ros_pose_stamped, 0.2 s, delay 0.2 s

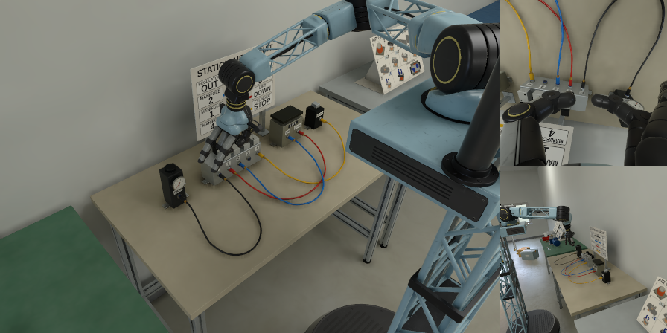R 629 180 225, 11 -4 -99, -13 99 -5, 24, tips 0 -25 158, 30 124 157, 0 22 160, -30 125 157. Base. Camera -213 828 1008, 59 -50 -63, -65 -76 0
pose: {position: {x: 0.6293, y: 0.1803, z: 0.2251}, orientation: {x: -0.068, y: 0.996, z: -0.021, w: 0.052}}
gripper: {position: 0.0240}
thumb: {thumb_x: 0.0000, thumb_y: -0.0249, thumb_z: 0.1582}
index: {index_x: 0.0303, index_y: 0.1244, index_z: 0.1570}
middle: {middle_x: 0.0000, middle_y: 0.0224, middle_z: 0.1600}
ring: {ring_x: -0.0303, ring_y: 0.1248, ring_z: 0.1566}
base: {forward: 0.0000, left: 0.0000, turn_left: 0.000}

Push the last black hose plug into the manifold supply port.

pose: {position: {x: 0.5728, y: 0.1780, z: 0.2816}, orientation: {x: -0.068, y: 0.997, z: 0.002, w: 0.046}}
gripper: {position: 0.0238}
thumb: {thumb_x: 0.0000, thumb_y: -0.0247, thumb_z: 0.1582}
index: {index_x: 0.0303, index_y: 0.1243, index_z: 0.1571}
middle: {middle_x: 0.0000, middle_y: 0.0223, middle_z: 0.1601}
ring: {ring_x: -0.0303, ring_y: 0.1253, ring_z: 0.1561}
base: {forward: -0.0001, left: 0.0000, turn_left: 0.000}
